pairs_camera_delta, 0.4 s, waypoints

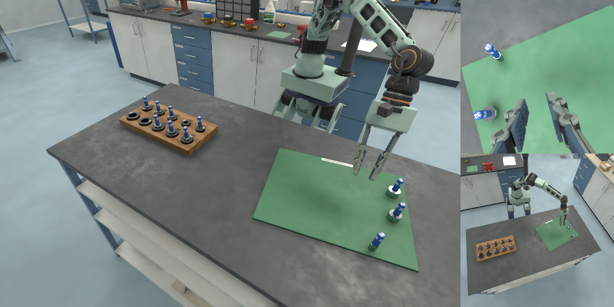R 369 44 681, -20 92 34, -87 -33 37, 30. Base. Camera 617, -1 -76 -65

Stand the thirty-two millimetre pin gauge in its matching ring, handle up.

position x=+94 y=+60 z=-34 rotation rx=-0.5 ry=-0.2 rz=-0.5
